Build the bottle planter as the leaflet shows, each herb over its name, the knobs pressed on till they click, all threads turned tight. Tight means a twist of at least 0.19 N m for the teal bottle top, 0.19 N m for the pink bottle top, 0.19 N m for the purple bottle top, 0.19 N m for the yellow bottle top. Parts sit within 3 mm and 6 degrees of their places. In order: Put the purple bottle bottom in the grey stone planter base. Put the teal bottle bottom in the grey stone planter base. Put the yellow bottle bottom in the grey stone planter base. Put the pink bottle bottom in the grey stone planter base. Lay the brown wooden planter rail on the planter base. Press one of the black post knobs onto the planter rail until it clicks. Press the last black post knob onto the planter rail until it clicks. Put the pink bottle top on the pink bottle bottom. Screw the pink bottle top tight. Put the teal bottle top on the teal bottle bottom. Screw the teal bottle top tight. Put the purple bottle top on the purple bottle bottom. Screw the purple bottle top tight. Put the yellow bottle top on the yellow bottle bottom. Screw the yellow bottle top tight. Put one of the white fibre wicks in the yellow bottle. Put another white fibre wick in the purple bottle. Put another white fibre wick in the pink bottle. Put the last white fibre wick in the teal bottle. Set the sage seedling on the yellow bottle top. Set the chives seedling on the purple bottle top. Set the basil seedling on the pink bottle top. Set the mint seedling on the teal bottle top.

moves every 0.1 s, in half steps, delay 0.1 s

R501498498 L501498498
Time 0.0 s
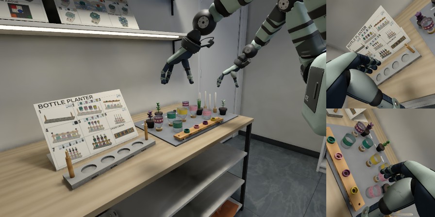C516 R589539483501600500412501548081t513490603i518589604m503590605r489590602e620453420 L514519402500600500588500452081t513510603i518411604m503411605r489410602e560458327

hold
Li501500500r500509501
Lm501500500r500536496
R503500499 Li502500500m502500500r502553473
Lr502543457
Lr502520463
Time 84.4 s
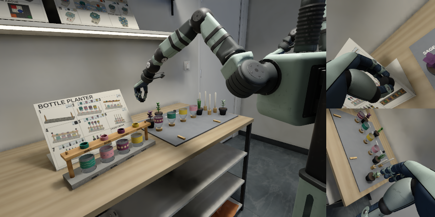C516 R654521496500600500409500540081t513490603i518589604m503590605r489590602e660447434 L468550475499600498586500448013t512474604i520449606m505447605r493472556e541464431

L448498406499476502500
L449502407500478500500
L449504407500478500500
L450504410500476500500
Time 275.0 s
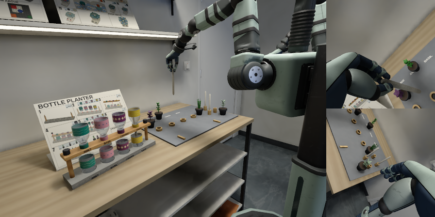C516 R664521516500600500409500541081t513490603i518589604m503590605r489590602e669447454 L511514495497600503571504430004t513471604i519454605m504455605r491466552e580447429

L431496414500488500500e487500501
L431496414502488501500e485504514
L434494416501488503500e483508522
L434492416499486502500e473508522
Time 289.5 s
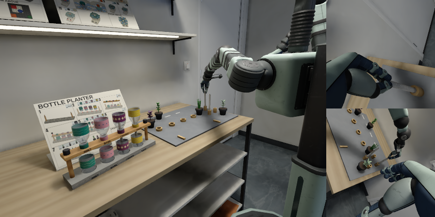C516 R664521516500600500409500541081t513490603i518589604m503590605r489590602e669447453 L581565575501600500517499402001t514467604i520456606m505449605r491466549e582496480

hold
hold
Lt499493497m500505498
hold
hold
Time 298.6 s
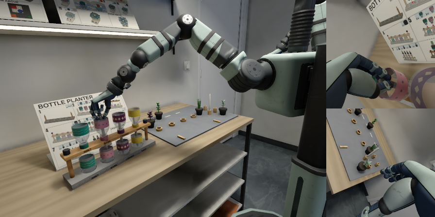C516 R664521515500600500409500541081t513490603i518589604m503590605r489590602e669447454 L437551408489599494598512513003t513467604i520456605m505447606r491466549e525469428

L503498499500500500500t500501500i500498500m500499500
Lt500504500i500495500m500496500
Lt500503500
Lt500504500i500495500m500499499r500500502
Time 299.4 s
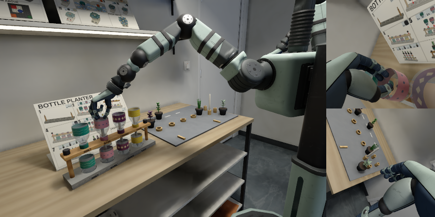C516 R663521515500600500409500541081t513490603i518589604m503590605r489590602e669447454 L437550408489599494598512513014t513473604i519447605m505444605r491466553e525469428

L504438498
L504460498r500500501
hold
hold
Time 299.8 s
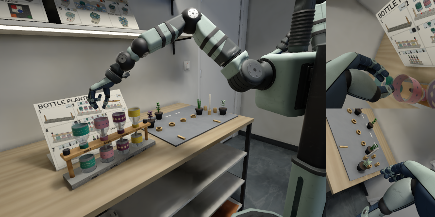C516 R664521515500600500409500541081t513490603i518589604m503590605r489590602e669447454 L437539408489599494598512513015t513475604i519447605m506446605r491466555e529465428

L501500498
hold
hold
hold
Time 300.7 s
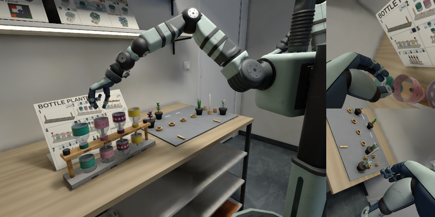C516 R664521515500600500409500542081t513490603i518589604m503590605r489590602e669447454 L437540408489599494598512513015t513475604i519447605m506446605r491466555e529465428

L570496565501520498500t500509500i500491500m500492500
L576498569501522498500m500493500
L578502570501524498500
L578504570501524498500
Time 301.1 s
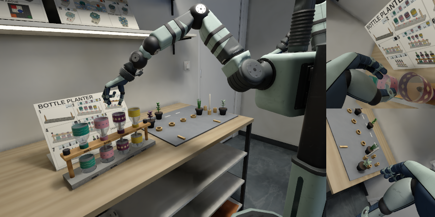C516 R664521516500600500409500542081t513490603i518589604m503590605r489590602e669447454 L453540423489599496599511498032t513483604i519438605m506438605r491466556e543458436

L576506569501524498500
L577506572502524497500
L578504573501522496500
L580504571499522497500
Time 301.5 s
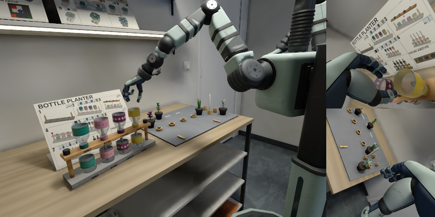C516 R664521515500600500409500541081t513490603i518589604m503590605r489590602e669447454 L467541437490599498598510482034t513484604i519437605m506437605r491466556e552456440

L578506570501524498500
L575506571501524498500
L574506570499522497500
L575506571499522497500e561508525
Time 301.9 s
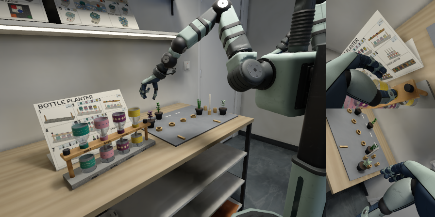C516 R664521516500600500409500542081t513490603i518589604m503590605r489590602e669447454 L484543452491600500593508465034t513484604i519437605m506437605r491466556e565454444

L577506572501524496500e562510523
L578506570501524496500
L576508569501524498500
L575508571501522498500e544500496
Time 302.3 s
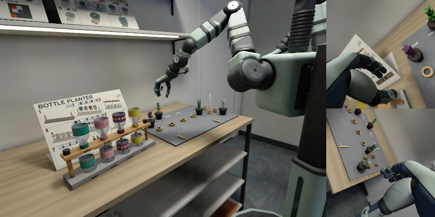C516 R664521516500600500409500542081t513490603i518589604m503590605r489590602e669447454 L500544468493600501586506450034t513484604i519437605m506437605r491466556e579456449

L574508570499522497500e529486476
L575506571499524497500e517484468
L575508571499524497500e508486471
L575508571501522498500e496486478
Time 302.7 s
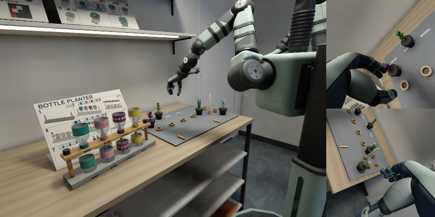C516 R664521516500600500409500542081t513490603i518589604m503590605r489590602e669447454 L517546484495600501576505435034t513484604i519437605m506437605r491466556e587454445

L575508571501522498500e487488484
L575508571499524497500e478492490
L575508571499524497500e474498499
L574508570499522497500e477502509
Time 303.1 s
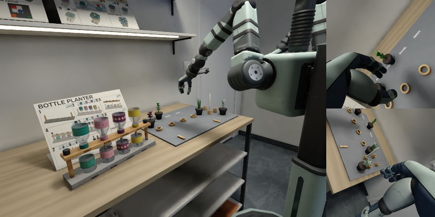C516 R664522516500600500409500542081t513490603i518589604m503590605r489590602e669447454 L536549501497600501562503422034t513484604i519437605m506437605r491466556e583452441

L575508571499524497500e484510520
L575510571499524497500e486514527
L575510571501524498500e489518531
L574510570500522500500e495522535
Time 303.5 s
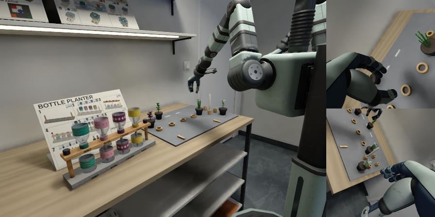C516 R664521516500600500409500542081t513490603i518589604m503590605r489590602e669447454 L550550515499600501550502413034t513484604i519437605m506437605r491466556e581453445

L575508571498522499500e490524539
L575508571499524497500e495528543
L574510570499524497500e504532544
L573510567498522499500e497536547
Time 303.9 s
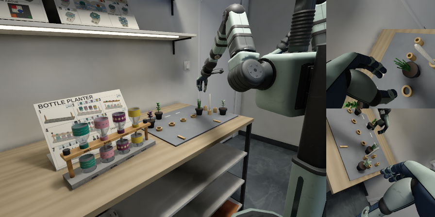C516 R664521516500600500409500541081t513490603i518589604m503590605r489590602e669447453 L567553531500600500534500406034t513484604i519437605m506437605r491466556e580458453

L568508561500520500500e496536541
L553508551501518498500e505534535
L530504528e507522522
hold
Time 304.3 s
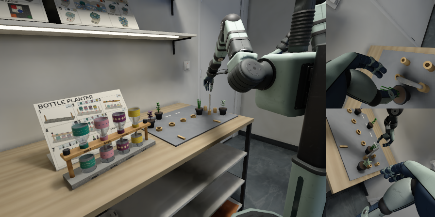C516 R664522516500600500409500542081t513490603i518589604m503590605r489590602e669447453 L581555545501600499519499402034t513484604i519437605m506437605r491466556e581466461

hold
hold
hold
hold
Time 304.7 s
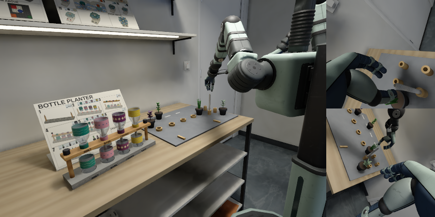C516 R664521515500600500409500542081t513490603i518589604m503590605r489590602e669447453 L582555546501600500518500402034t513484604i519437605m506437605r491466556e581466462

L497500498
L495502497
L495500497
hold
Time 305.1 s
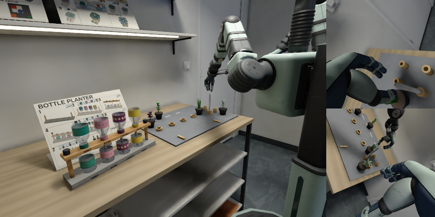C516 R664521516500600500409500541081t513490603i518589604m503590605r489590602e669447453 L582556546501600500518499402034t513484604i519437605m506437605r491466556e581466462

hold
L499500497t500499500
L499510497t500496500i500503500m500504500
L501522498t500495500i500504500m500505500
L501528498t500495500i500504500m500505500
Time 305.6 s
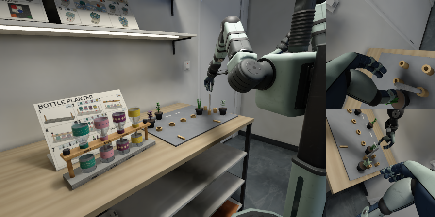C516 R664521516500600500409500541081t513490603i518589604m503590605r489590602e669447453 L582556546501600500518500402032t513483604i519438605m506438605r491466556e581467462

L499530497t500496500i500504500m500505500e491518516
L499526497t500496500i500504500m500505500e485516514
L499522497t500496500i500504500m500505500e485516514
L497514498t500496500i500504500m500505500e490512510
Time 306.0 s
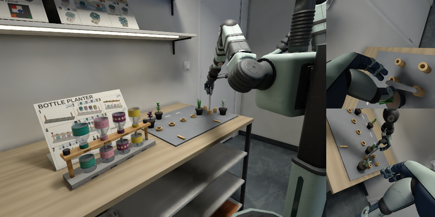C516 R664521516500600500409500542081t513490603i518589604m503590605r489590602e669447453 L582563546501600500518499402020t513477604i519443605m506445605r491466556e579470465

L499508497t500496500i500505500m500505500e497508508
L499502497t500496500i500505500m500505500e499506504
L499500497t499496500i500505500m500505500e501504503
Lt499496500i500505500m500505500e501504503
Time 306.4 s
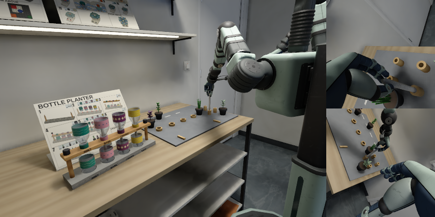C516 R664521516500600500409500542081t513490603i518589604m503590605r489590602e669447453 L582565546501600500518500402010t513472604i520449605m506451605r491466556e578471466

Lt499500500i500505500m500501500
Lt501493499i498505499m499504498
Lt502488496m499505497
Lm499505498
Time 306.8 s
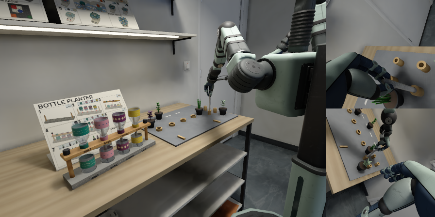C516 R664521516500600500409500541081t513490603i518589604m503590605r489590602e669447453 L582565546501600500518500402006t512472605i519453606m505454606r491466556e578471466

hold
Lt501490497i500506498m500504499
Lt500491497
Lm500503499
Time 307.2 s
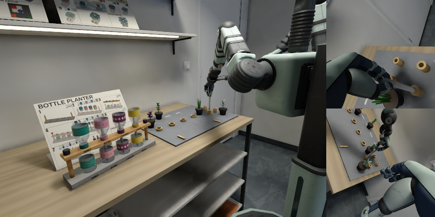C516 R664521516500600500409500541081t513490603i518589604m503590605r489590602e669447453 L582565546501600500518500402004t513470604i519451606m505454606r491466556e578471466

hold
hold
hold
hold
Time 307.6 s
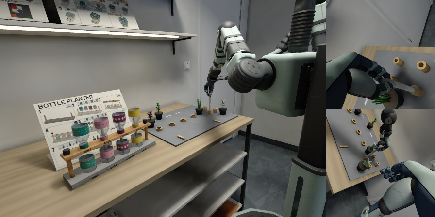C516 R664521516500600500409500541081t513490603i518589604m503590605r489590602e669447453 L582565546501600500518500402004t513470604i519452606m505454606r491466556e578471466

Le518502502
Le530502501
L499480497e532494493
L499446497e522478479
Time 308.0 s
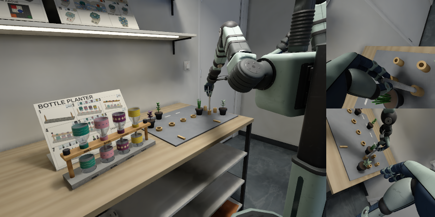C516 R664521516500600500409500541081t513490603i518589604m503590605r489590602e669447453 L582565546501600500518500402004t513470604i519452606m505454606r491466556e582471466

L496420495500498500500e510466468
L490412490500494500500e503464463
L477420480500488500500e497464462
L458428466500482500500e491462457
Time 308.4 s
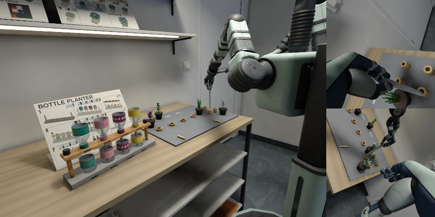C516 R664521516500600500409500542081t513490603i518589604m503590605r489590602e669447453 L580549545501600500521500402004t512470604i519452606m505454606r491466556e585462457

L438436455502478501500e484462453
L426446445502478501500e482464449
L419454437500478500500
L419462435500478500500
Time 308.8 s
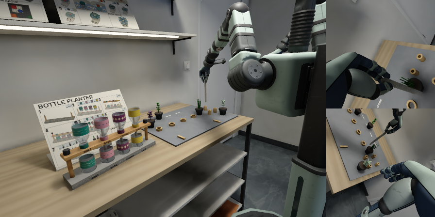C516 R664522516500600500409500541081t513490603i518589604m503590605r489590602e669447453 L569537537500600501534501406004t512470604i519452606m505454606r491466556e582456448

L420468433500478500500
L420470433502478501500
L418470432501476503500
L419472430499476502500
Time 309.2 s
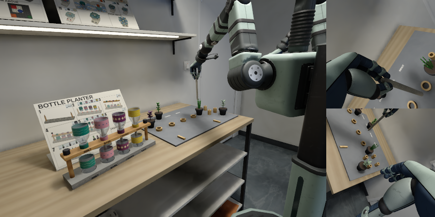C516 R664521516500600500409500541081t513490603i518589604m503590605r489590602e669447454 L551530523500600502549502413004t512470604i519452606m505454606r491466556e578450437

L428480436500480500500e525492478
L443484449500484500500e561502503
L456480458501488503500e556506510
L461482461501488503500e533506505
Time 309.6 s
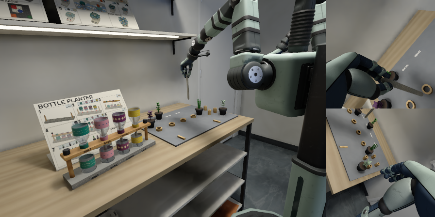C516 R664521515500600500409500541081t513490603i518589604m503590605r489590602e669447454 L535525510499600502562502422004t512470604i519452606m505454606r491466556e582448431

L445482450502484501500e519504504
L429480434500480500500e511502502
L420480426500478500500e498500499
L420480426502478501500e488498497
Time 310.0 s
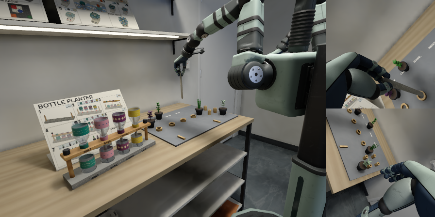C516 R664521516500600500409500541081t513490603i518589604m503590605r489590602e669447454 L524521500498600502571503430004t512470604i519452606m505454606r491466556e588448431

L421480424502478501500e482496495
L422480423499476502500
L424482424499476502500
L425482425499478502500e471498497
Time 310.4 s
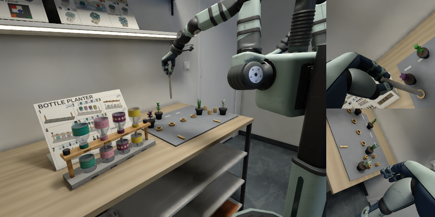C516 R664521516500600500409500541081t513490603i518589604m503590605r489590602e669447454 L506517484497600502582504443004t512470604i519452606m505454606r491466556e584447430

L425482425501478503500e476504517
L427484423502476501500e476508532
L428482424500478500500e468512536
L427482423499478502500e459514535
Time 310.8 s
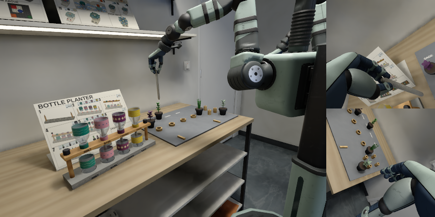C516 R664521515500600500409500541081t513490603i518589604m503590605r489590602e669447454 L490513468496600502591505458004t512470604i519452606m505454606r491466556e578448432

L428484421499478502500e451512525
L428484421501478503500e446506504
L427486419502476501500e442504489
L427486419502476501500
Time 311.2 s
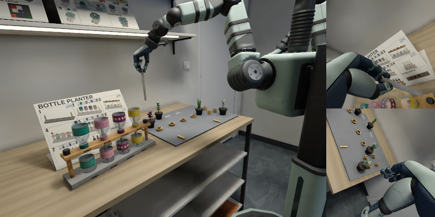C516 R664521516500600500409500541081t513490603i518589604m503590605r489590602e669447454 L473510452495600501596505473004t512470604i519452606m505454606r491466556e568450436

L429488420499478502500
L428488417499476502500
L431490417499476502500
L433490418501478503500
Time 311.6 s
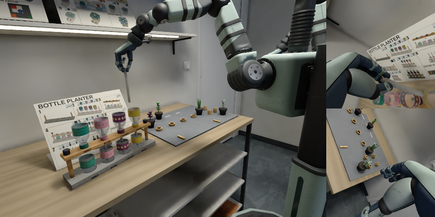C516 R664521515500600500409500541081t513490603i518589604m503590605r489590602e669447454 L457507434494600500599506491004t512470604i519452606m505454606r491466556e555451431

L433490418501478503500
L434492416501478503500
L434496416499478502500
L434498416499478502500
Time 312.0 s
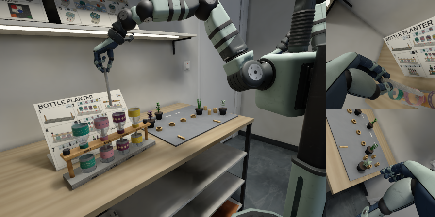C516 R664521515500600500409500541081t513490603i518589604m503590605r489590602e669447454 L441506416493600499600507507004t512470604i519452606m505454606r491466556e541455423

L437504416501478503500
L440510418501478503500
L453518431499480502500
L466526450499484502500
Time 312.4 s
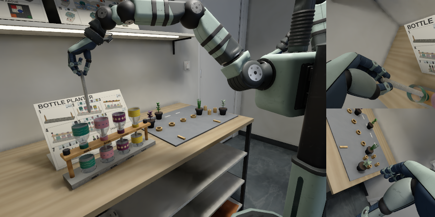C516 R663521515500600500409500541081t513490603i518589604m503590605r489590602e669447454 L427507399493600498597507524004t512470604i519452606m505454606r491466556e527464413

L485518473
L497504491499498502500
L504496498
hold
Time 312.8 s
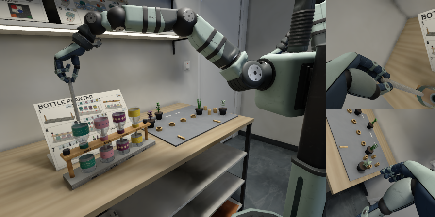C516 R663521515500600500409500541081t513490603i518589604m503590605r489590602e669447454 L421511392493600497595508531004t512470604i519452606m505454606r491466556e522469410

L503500499
L501520498
L503546499
L504564501
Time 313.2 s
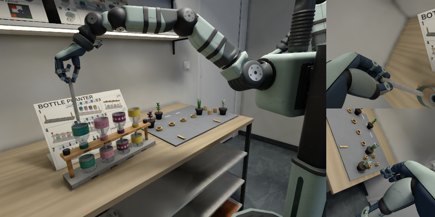C516 R664521515500600500409500542081t513490603i518589604m503590605r489590602e669447454 L422512392492600497595508531004t512470604i519452606m505454606r491466556e522469410

L503568502501500503500
L504568501
L504562498
L504560498
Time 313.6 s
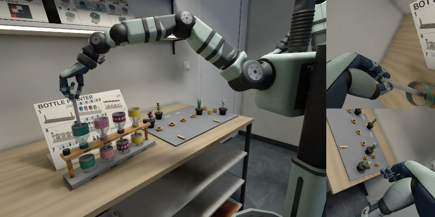C516 R663521516500600500409500541081t513490603i518589604m503590605r489590602e669447454 L422527392492600497595509531004t512470604i519452606m505454606r491466556e520471413

L503560499
L501556498
L503554499e483524510
L504548498
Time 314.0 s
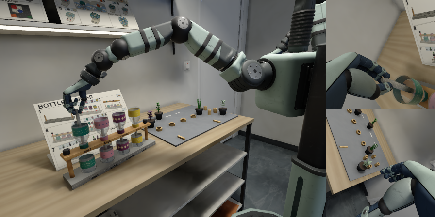C516 R664521515500600500409500541081t513490603i518589604m503590605r489590602e669447454 L422542392492600497595509531004t512470604i519452606m505454606r491466556e517476415

L504542498
L503528499
L503518499
L504508498
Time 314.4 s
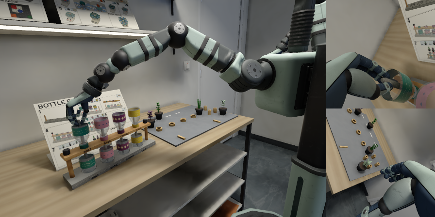C516 R663521516500600500409500541081t513490603i518589604m503590605r489590602e669447454 L422550392492600497595509531004t512470604i519452606m505454606r491466556e515479416

hold
hold
hold
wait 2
L506496499
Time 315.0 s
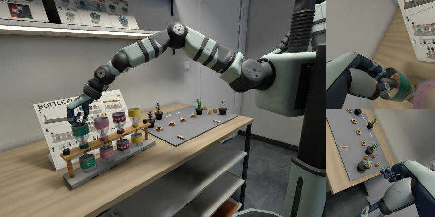C516 R664521515500600500409500541081t513490603i518589604m503590605r489590602e669447454 L422551392492600497595509531004t512470604i519452606m505454606r491466556e515479416

hold
hold
hold
Lt501494498i499504499m500502499
Lt500499500i500501500m500501500
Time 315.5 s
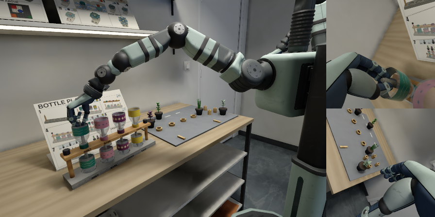C516 R664521515500600500409500541081t513490603i518589604m503590605r489590602e669447454 L422551392492600497595509531005t512470604i519452606m505454606r491466556e515479416

Lt500501500i500499500m500499500
L504498498500498500500
Lt500501500i500499500m500499500
L503496499500502500500i500499500m500499500
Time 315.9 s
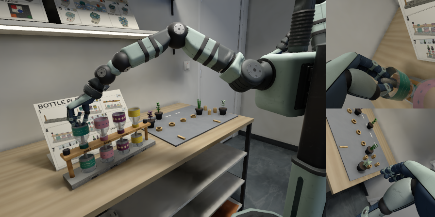C516 R664521515500600500409500541081t513490603i518589604m503590605r489590602e669447454 L423551392492600497595509531007t512472605i519451606m505453606r491466556e515479416

Lt500504500i499496500m500496500
L501498498500498500500t500505499i500495499m500493499
L502498497500498500500t500503500i500497499
L504496498t500501500m500497499
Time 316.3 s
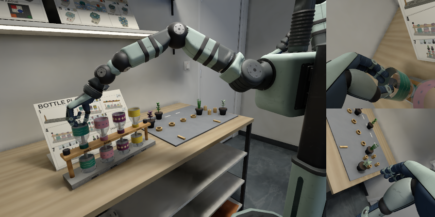C516 R664521515500600500409500541081t513490603i518589604m503590605r489590602e669447454 L422551392492600497595509531017t512476604i519446605m505447605r491466556e515479416

L504480498i501500500
L503460499m501500500
L503444499
L503440499
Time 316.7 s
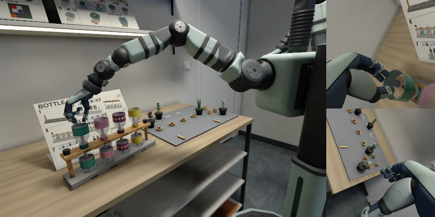C516 R663521515500600500409500541081t513490603i518589604m503590605r489590602e669447454 L422546392492600497595509531017t512476604i520446605m505446605r491466556e516477416

L504460498
hold
L501498498
hold
